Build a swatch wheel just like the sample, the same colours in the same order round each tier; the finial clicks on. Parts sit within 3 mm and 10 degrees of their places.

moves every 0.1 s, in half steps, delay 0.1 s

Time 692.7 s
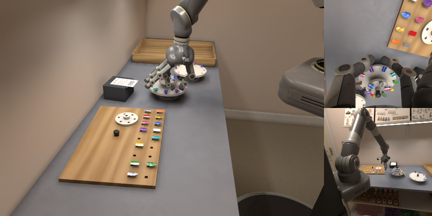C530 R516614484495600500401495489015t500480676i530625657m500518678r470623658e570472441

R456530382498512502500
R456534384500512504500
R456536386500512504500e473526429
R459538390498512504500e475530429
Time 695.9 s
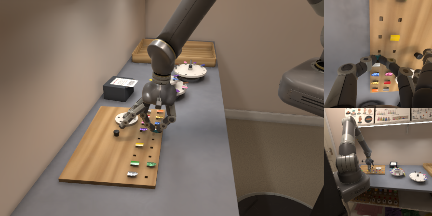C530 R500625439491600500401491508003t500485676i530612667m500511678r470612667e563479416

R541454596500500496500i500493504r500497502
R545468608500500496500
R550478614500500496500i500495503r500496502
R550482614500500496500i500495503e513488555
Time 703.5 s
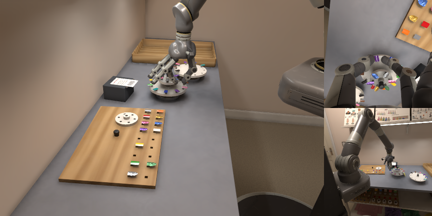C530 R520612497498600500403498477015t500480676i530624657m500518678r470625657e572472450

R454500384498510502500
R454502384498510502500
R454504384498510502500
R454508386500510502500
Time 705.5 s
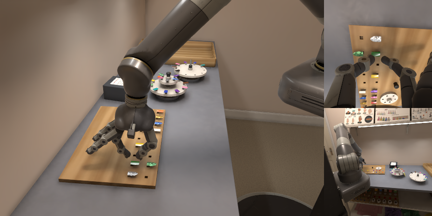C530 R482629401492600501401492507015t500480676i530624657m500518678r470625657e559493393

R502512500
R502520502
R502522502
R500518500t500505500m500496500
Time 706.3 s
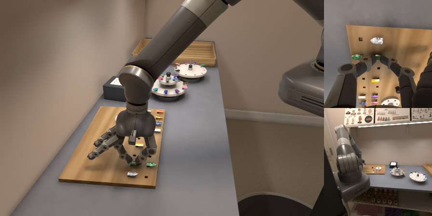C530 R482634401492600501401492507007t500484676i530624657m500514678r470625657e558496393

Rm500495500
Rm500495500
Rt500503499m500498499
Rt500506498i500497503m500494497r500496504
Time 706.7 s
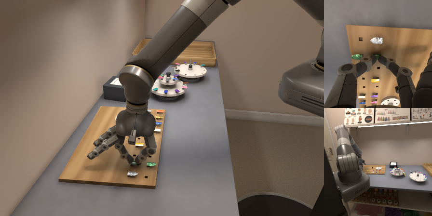C530 R482634401492600501401492507003t500484677i530624657m500510679r470625657e558496393

Rt500507497i500493506m500493496r500493506
R502498500i500493506m500493497r500493506
R502490502i500492506r500492506
R502468504i500492506r500492506
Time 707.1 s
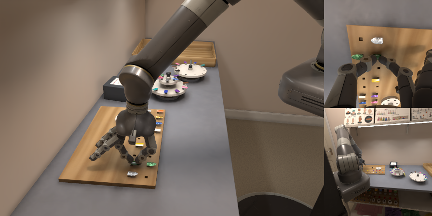C530 R482633401492600501401492507004t500485676i530617663m500511678r470617663e558495393

R505450514t500506498i500492506r500492506
R518442545i500492505r500492505
R534444578500500498500
R545456602r500495503
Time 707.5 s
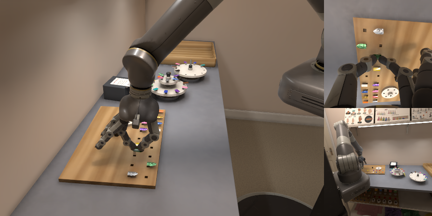C530 R485623408491600501401491507003t500485676i530608670m500512678r470608670e561488396

R550472614500500496500i500495502r500494503e517458557
R552482618i500495503e511468558
R552486618500500496500i500495503r500496502e509470562
R552486618e509474564
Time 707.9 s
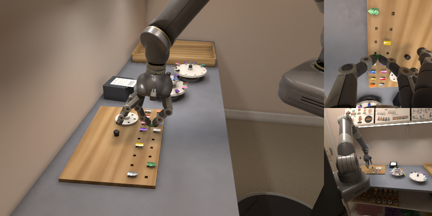C530 R498617436493600500400493507003t500485676i530602673m500512678r470602673e566476413

R550486618500500496500e511480564
R552486618e511484562
R552486618
R552486618500502496500
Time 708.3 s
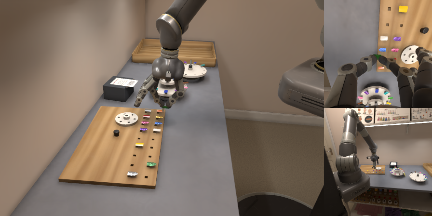C530 R509614463495600500400495507003t500485676i530601674m500512678r470601673e569471428

R550486618
R550488618502500496500
R552486618
R552486618500500498500
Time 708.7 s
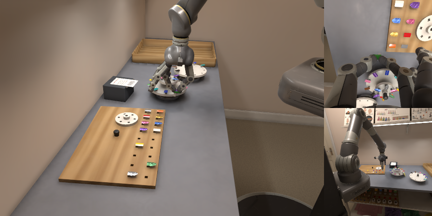C530 R519611486497600500400497507003t500485676i530600674m500512678r470601673e571470438

R552486618500500496500e507506556
R552488618e505510552
R550486616e507512556
R552486618502502498500
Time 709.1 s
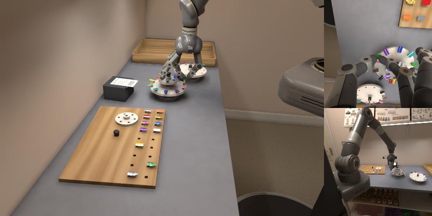C530 R532608515499600500400499507003t500485676i530600674m500512678r470601673e574472455

R552486618502500496500
R552488618
R552488618500500498500
R552492616500502498500
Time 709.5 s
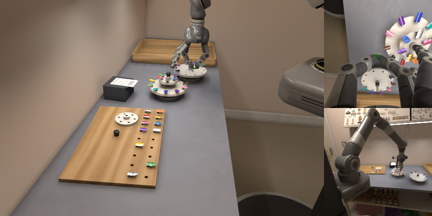C530 R544605542501600500400501507003t500485676i530600674m500512678r470601673e576477470

R552500618
R550512616502500498500e507552572
R550524614e506564574
R547538608502500498500
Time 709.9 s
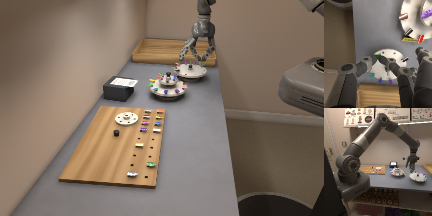C530 R554606565503600500400503508003t500485676i530600674m500512678r470601673e578484482

R545546600502500498500
R534542578
R522532551502500500500
R509514524
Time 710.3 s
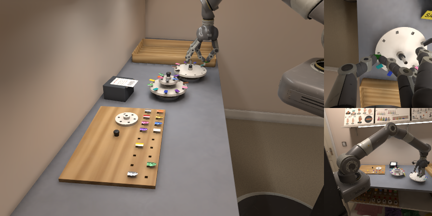C530 R563616585504600499400505508003t500485676i530600674m500512678r470601673e582503500

R502504506
R498500500
hold
R498502500
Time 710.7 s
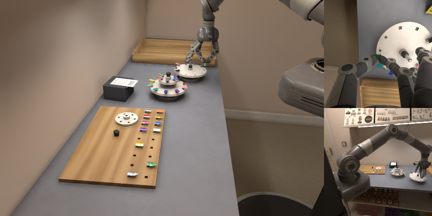C530 R564616586504600500400504508003t500485676i530600674m500512678r470601673e582503501

R498514498
R498526496
R500526496
R500518498
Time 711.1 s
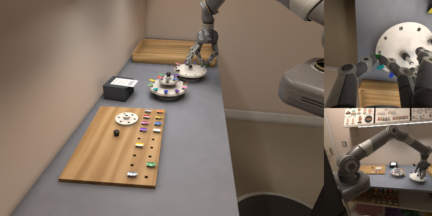C530 R563621586504600500400504508003t500485676i530600674m500512678r470601673e582505501

R500512500
R500512500
R500512498
R500510498
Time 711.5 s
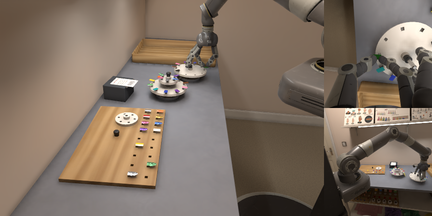C530 R563624586504600500400504508003t500485676i530600674m500512678r470601673e582507502

R500506500
hold
hold
hold
R500500508500490500500
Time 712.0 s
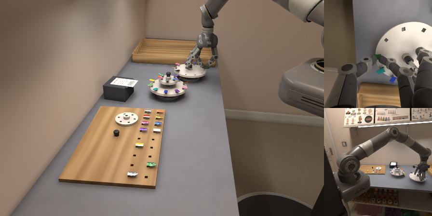C530 R563624586504600500400504508003t500485676i530600674m500512678r470601673e582507502

R499500516498476500500
R497500528500462500500
R494500536500450500500
R490500539500444500500
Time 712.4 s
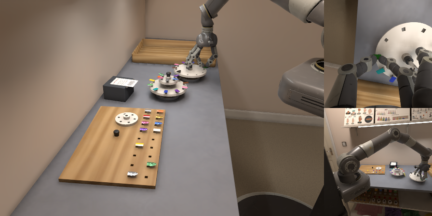C530 R563624590505600501401505485003t500485676i530600674m500511678r470601673e585511506

R488500539500446500500
R487500529500458502500
R491500516500472502500r500499500
R496500508502486500500t500503499i500506496m500496498r500505497
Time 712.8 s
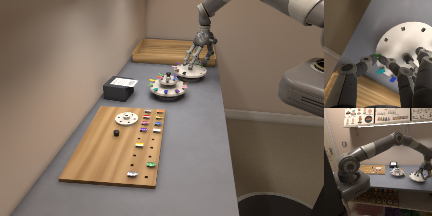C530 R560624598504600502413504451003t500485676i530600674m500512678r470601673e588518510

Rt500498499i500516490m500502499r500515490
Rt500495500i500520486m500506500r500520487
Rt500494500i500516489m500507500
Ri500511491r500510493
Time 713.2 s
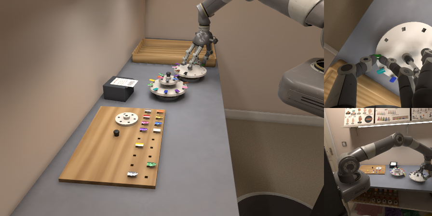C530 R560624598504600503415505447009t500483676i530617663m500515678r470617663e588518510

Rt500498500m500502500r500506495
hold
Ri500503497
Rr500502498
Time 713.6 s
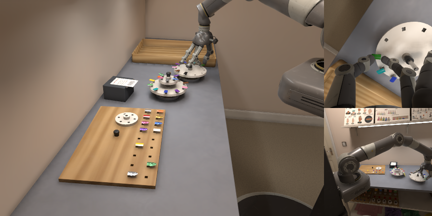C530 R560624598504600503415505448015t500480676i530621660m500518678r470622659e588518510

Ri500505496r500503497
hold
Ri500502498
R500496500
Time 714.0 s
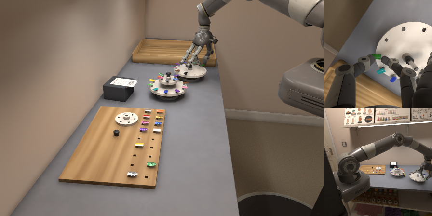C530 R560624598504600503415505448015t500480676i530625657m500518678r470622659e588518510

R498476496
R493454484e489462483
R480446453500504502500e478432461
R464454420498510502500
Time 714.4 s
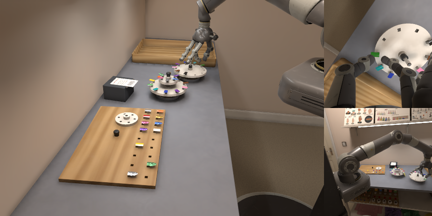C530 R558617593503600503414504449015t500480676i530625657m500518678r470622659e586509505

R455470396498512500500
R450486386498512500500
R448496382498512502500
R448498382496512502500r500504496
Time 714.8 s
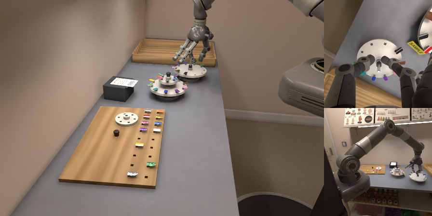C530 R549612572502600502410503456015t500480676i530625657m500518678r470622659e581495494

R448498382496512502500
R448500382498512502500e473460429
R448500382498512502500
R448500380498512502500
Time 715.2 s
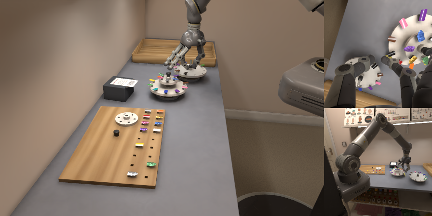C530 R535612542500600501406500466015t500480676i530625657m500518678r470622659e574482474

R448500382498512502500
R448500382498512502500
R448498382498512502500
R448500382498510502500e483486431
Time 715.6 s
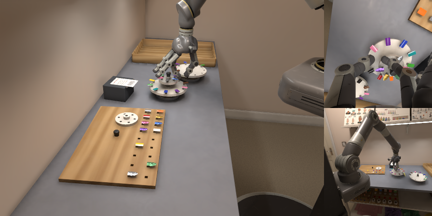C530 R524612516498600500403498475015t500480676i530625657m500518678r470622659e571476459

R448500384498510502500e483490431
R448500382498512502500e487492435
R448504382498512502500e489494434
R450508382498512502500e487500435
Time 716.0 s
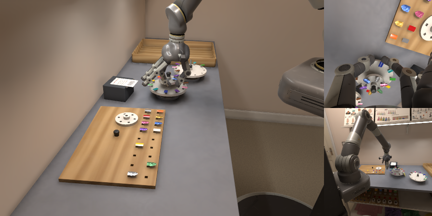C530 R512613489496600500401496484015t500480676i530625657m500518678r470622659e568474444

R450514382498512502500e483506435
R448518384498512504500
R448524384498512504500
R450530386500510502500
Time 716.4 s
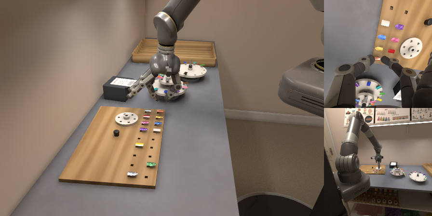C530 R501617463494600500400494494015t500480676i530625657m500518678r470622659e564476429

R450534386500510502500
R452536386500512504500
R453536390500512504500e481538429
R455532396498510504500e483540431
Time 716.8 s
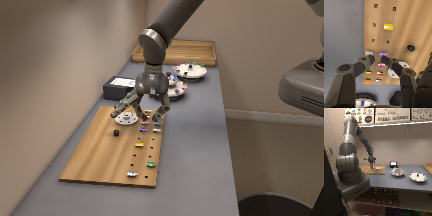C530 R491624441493600501400493502015t500480676i530625657m500518678r470622659e560482418

R464526416498508502500e487534447
R475518443500506502500
R489508473
R498502492
